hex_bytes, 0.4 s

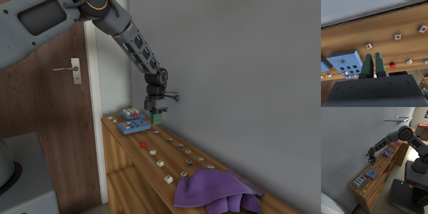R -15 250 646, 0 100 0, 53 0 -85, 9. Base. Camera 318, 1 28 96, 100 -2 0

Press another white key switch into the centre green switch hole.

990B218C88137F9811E5B800800800
